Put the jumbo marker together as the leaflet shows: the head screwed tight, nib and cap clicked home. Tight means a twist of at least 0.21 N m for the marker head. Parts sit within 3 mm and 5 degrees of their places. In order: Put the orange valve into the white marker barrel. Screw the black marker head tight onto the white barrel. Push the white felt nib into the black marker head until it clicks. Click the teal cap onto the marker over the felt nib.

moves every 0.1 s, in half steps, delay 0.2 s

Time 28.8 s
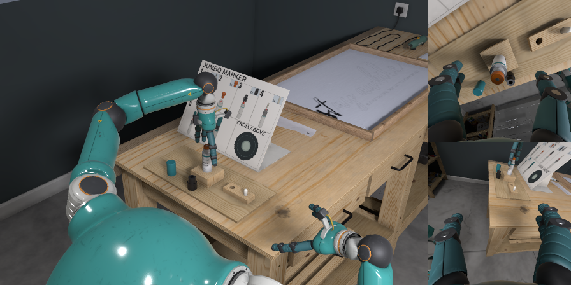C531 R549697474446538575572475565126t500425646i512574647m488574647e573734384 L493700573500600504530504405126t500574646i512428647m488428647e423656546

R491500538501508504500t500512500i500488500m500488500 L500468500500482500500t500487500i500511500m500512500
R480500559503514506500t500511500i500489500m500489500 L498458498500464500500t500488500i500511500
R467500575503520508500t500509499i500490499m500490499 L496460497498444500500t500492500i500510499m500510499
R448500581505526509500t500507500i500489500m500489500e466524563 L493462495498432500500t500494500i500510499m500510499
R432500578506530511500t500506500i500489500m500489500e447534570 L493466493498432500500t500495500i500510500m500511500
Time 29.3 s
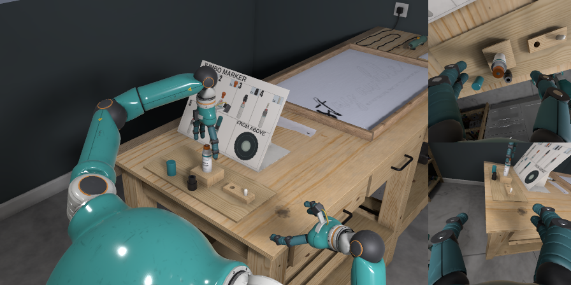C531 R548697479448536577575476562113t500434646i512564647m488564647e573735389 L493696573500600505539504408111t500564646i512436647m488435647e424654545

R419500571506532513500t500506500i500488500m500488500e429538572 L491470489498432500500t500495500i500511500m500512500e495468493
R414498566506534513500t500507500i500489500m500489500e413538574 L488474487498432500500t500494500i500512500m500512500e489468491
R409500560506536515500t500507500i500490500m500490500e393538573 L486476486500432500500t500493500i500511500m500512500e485478494
R407500557506534515500t500508500i500495500m500495500e375536565 L484484484498432500500t500492500i500512500m500512500
R404502555508534513500t500508500i500496500m500496500e362528554 L482492482498432500500t500492500i500512500m500512500
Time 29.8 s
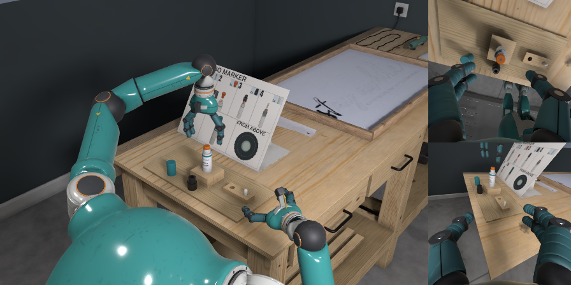C531 R529697502468527591592484537084t500446646i512547647m488547647e557743408 L491685571498600503589503454085t500554646i512453647m488453647e423647544

R404504555506532513500t500509500e360516541 L481498480498432500500t500492500i500510500m500506500
R409506556506530513500t500504500i500493500m500493500e367504530 L482508482498432500500t500491500i500505500m500505500
R413508560505528509500t500499500i500499500m500499500e380494522 L484512484500430500500t500491500i500503500m500504500
R428514564503520506500t500504500i500497500m500497500e418488523 L486518486500432500500t500493500i500501500m500501500
R446518564503512504500t500502500i500503500m500503500e474484532 L488520487500432500500t500498499i500504499m500504499
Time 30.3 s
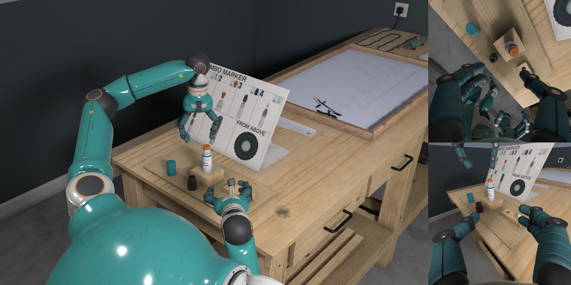C531 R504697517494518598600496507066t500457646i512540647m488540647e522748421 L486684566497600500598502517059t500543646i512467647m488466647e418645543

R471518552i500502500m500502500e504488528 L491524491498432500500t500497500i500501500m500501500
R489514538e506492517 L493524493498432498500t500498500i500502500m500502500
R499508520e503496508 L493524493500432498500t500494500i500503500m500503500
Re502500502 L493526493500432500500t500499500i500500499m500501500
L495530493500432500500t500496499i500502499m500503499
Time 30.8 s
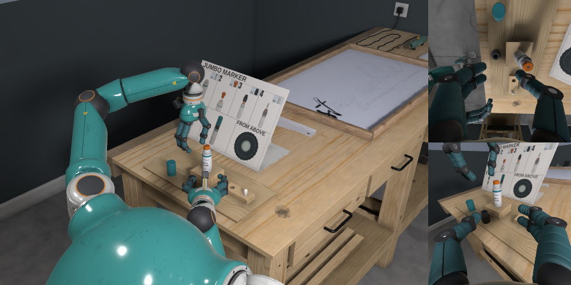C531 R492701532504516599600500496064t500458646i512540647m488540647e512745428 L483689563498600499573502569050t500536646i512470646m488469646e412646542

L495528495500432500500t500499500i500498500m500499500
L496530497500430500500
L497532496500430500500
L498534498500432500500
L498536498500432500500m500499500
